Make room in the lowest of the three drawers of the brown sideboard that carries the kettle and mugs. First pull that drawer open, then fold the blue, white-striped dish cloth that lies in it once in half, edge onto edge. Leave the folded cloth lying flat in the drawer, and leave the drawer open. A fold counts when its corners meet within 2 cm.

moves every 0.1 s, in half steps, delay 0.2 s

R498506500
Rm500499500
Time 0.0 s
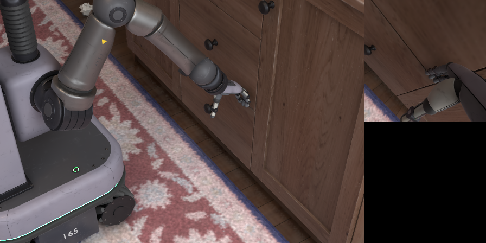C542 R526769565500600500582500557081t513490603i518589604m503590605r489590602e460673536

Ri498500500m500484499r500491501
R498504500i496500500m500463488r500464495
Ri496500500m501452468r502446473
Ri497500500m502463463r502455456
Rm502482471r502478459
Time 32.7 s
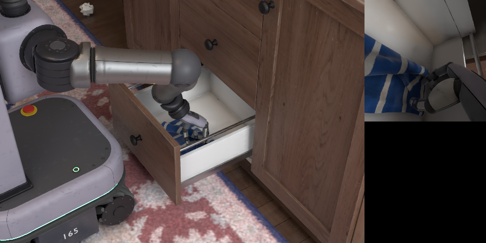C542 R504812576498598478600504508020t513517605i513562605m506536562r491534556e496714535

hold
R500514502500500498500
R501528504
R503540507501500496500
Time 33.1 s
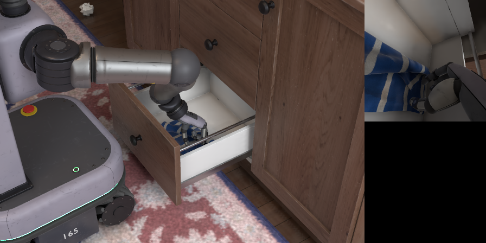C542 R504812576498597478600503507020t513517605i513562605m506536562r491534556e496715535

R505542507
R505536507
R507530505
R505520505
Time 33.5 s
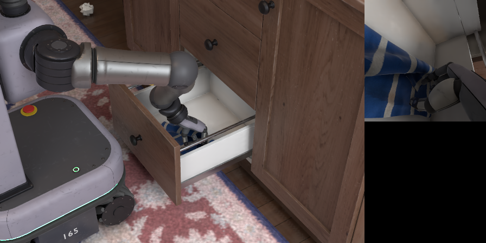C542 R505818577500597478600502507020t513517605i513562605m506536562r491534556e494719538

hold
hold
hold
R502500500499500494500t500505500i500496500
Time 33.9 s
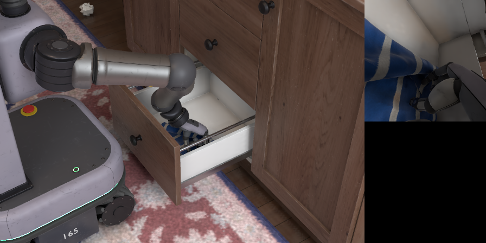C542 R506821578500598478600502507019t513517605i513562605m506536562r491534556e493721539

R504500501500500488500t500506500i500495500
R506500501
R506502501t500505500i500495500e503496496
R508502501t500505500i500495500e503496492
R510502502i500495500
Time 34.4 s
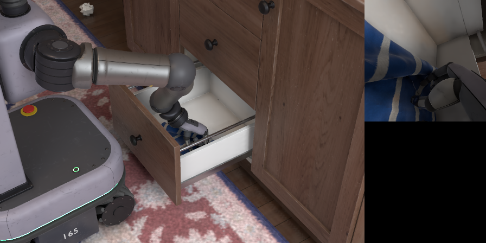C542 R506820578505597478600497507012t513522605i513557605m506536562r491534556e493721540

R510502502t499505500i500495500
R510502502t499505500i500495500
R508502501t500505500i501495500
R508500501t500506500i501495500
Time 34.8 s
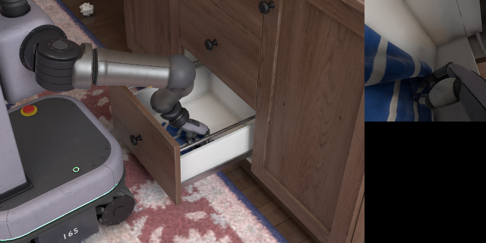C542 R508821578505597478600496507004t513527605i513552605m506536562r491534556e493722539

R506500501t500506500i500495500
Rt500506500i500495500
R502502500t500506499i501494499
Rt500507499i501494498
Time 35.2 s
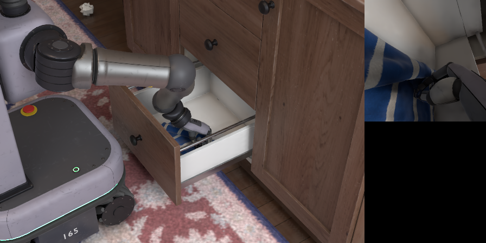C542 R509820578505597478600496507000t512534605i513546606m506536562r491534556e493721539

R500498498500498502500t500506499
R499496496499496506500t501508497i501493497r500500499
R497492493498494510500t502514495i503486495m500500498r500500498
R497490491498492512500t502517493i503483493m500500497r500500497
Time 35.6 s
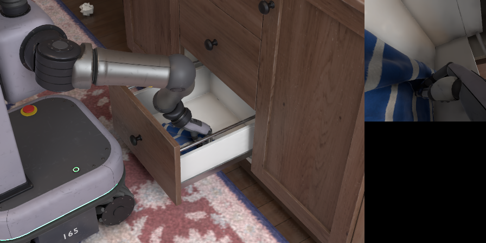C542 R509820578505597478600497508000t512536606i514545606m506536562r491534556e493721539

R497488491498490512500
R497488491498490512500t502508496i496491496m500500497r500500498
R497490491498492510500t505506497i500492496r500500498
R499492494499494508500t505501499i500498499m500500497r500500498
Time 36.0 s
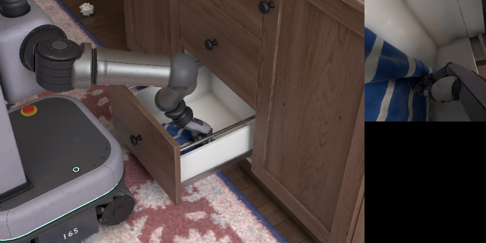C542 R508818576500597477599503512000t508542603i516539604m506537559r491534553e495718536

R499496496499496506500t505500500i501500500r500500498
R500498498i499500500r500501499
hold
hold
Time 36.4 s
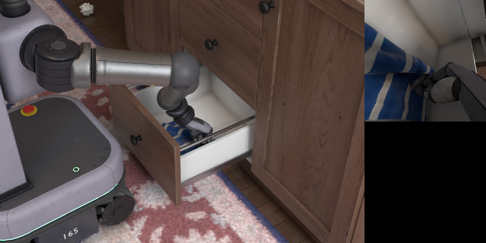C542 R508817575496597476598508515000t508540603i516539604m506537556r491534550e496716534

Rm500500501
Rt504501499i501500500
R500502500500502500500t503498500i501502501r500500501
R498500502502504498500t502488501i500511503m500500503r500500503
R498500502503508496500t502478502i499521503m500500505r500499504
R495498503505510497500t503476501i499525502r500499504
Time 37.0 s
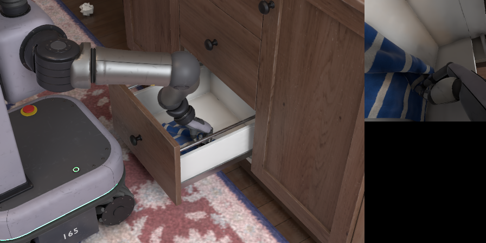C542 R508817575495597476599508515000t508538602i517541605m506537557r491534551e496716534

R495498503505510495500i498517499
R495498505505510495500
R495498503505510495500t501497500i498502499
R495498503505510497500
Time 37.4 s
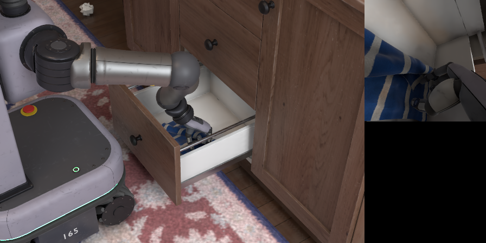C542 R507816576497598479599506510023t511515603i515564606m505537562r491533555e495716534

R497500504505508497500t501500501i499500500
R497500504504508499500
R500508502t501501501i499499500
R502518502
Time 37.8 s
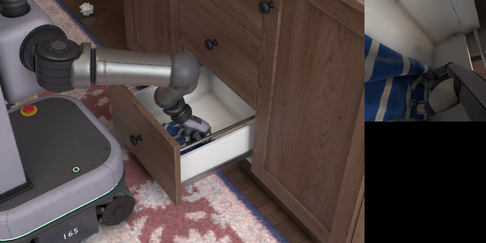C542 R507816576497598482600504505024t512514604i514564606m505537562r491533555e495717534

R508524501
R514522502500500498500
R520518501
R516516501
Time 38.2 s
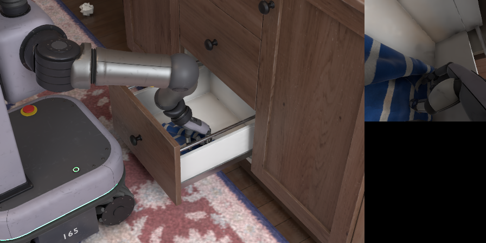C542 R508818577497598483600504503022t512515605i513563606m505537562r491533555e495718535

R510514500
hold
hold
hold
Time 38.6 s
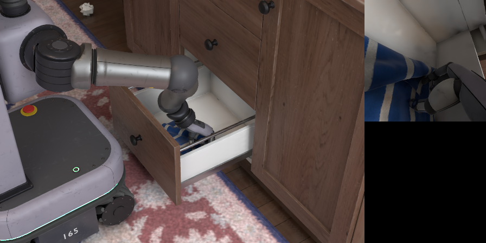C542 R510820577498598483600503504022t512515605i513563606m505537562r491533555e494720536

Ri500501499
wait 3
R502504502499500494500t501502500i500499501
R504506503500500490500t501506500i500496501
R506506501t500506500i500496500
R508504501t500505500i500494500
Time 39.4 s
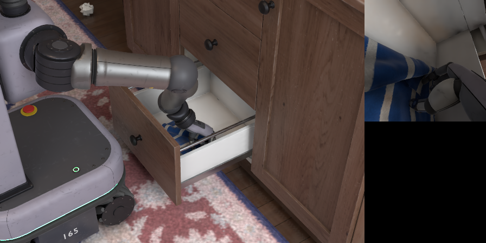C542 R510821577500598483600501504021t513517605i513563606m505537562r491533555e494720537

R510504500t500505500i500494500
R510504500500500502500t500505500
R510504500499500504500t500505500i500494500
R510504502499500506500t500505500i501493500
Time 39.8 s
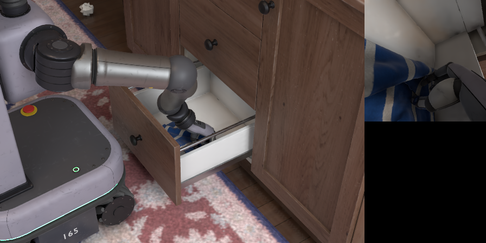C542 R512821577502598483600499504012t513522605i513557606m506537562r491533555e494721537

R510504502499500508500t500505500
R510504502499500508500t500506500i501493500
R508504501501500508500t500506500i501493500
R506504499501500506500t500506500i501493500e505494485
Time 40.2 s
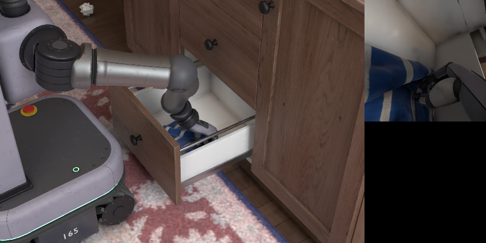C542 R513821577499598482600502504003t513528605i513550606m506537562r491533555e494720537

Rt500506500i501493499
R502504500499500504500t500506500i501493498
Rt500507499i501493498
Rt500508499i501495499
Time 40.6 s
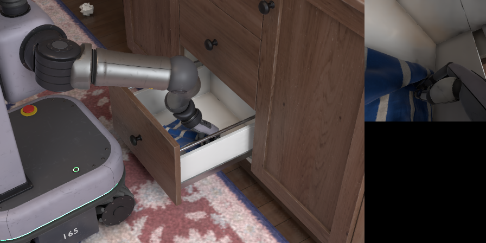C542 R514821577496598482600505504000t513532606i514545606m506537562r491533555e494720535

R496500497500496502500t501511496i502490496
R495494493499492506500t501516494i503484494m500500497r500500498
R491490490497490508500t501521492i503480491
R494486489497490508500r500500497
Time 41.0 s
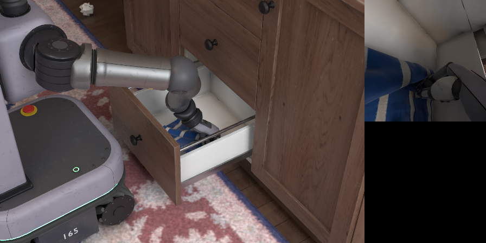C542 R513820577495598482600506505000t513532606i514544606m506537561r491533555e495720535

R491486490497490508500m500500497
R493488491497490508500t501520493i503481492r500500498
Rm500500497r500500498
Rm500500497r500500498
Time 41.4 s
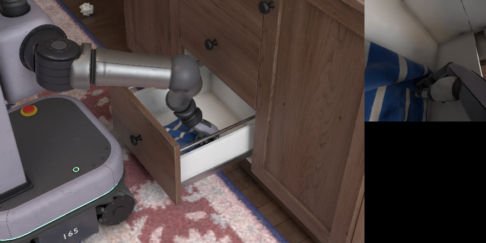C542 R512818575491598480599511511000t513534606i515545606m506537557r491533552e496716532

R500500500r500500498
R500500500m500500498r500501498
Rm500501498r500501498
hold
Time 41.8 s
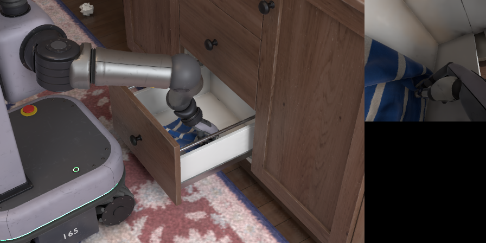C542 R512817574490597479598512512000t512534606i514545606m506537555r491534550e496716532

R498500498496494501500r500501498
R495498491489484502500
R492496485481474505500r500501499
R489496480475466506500r500501499
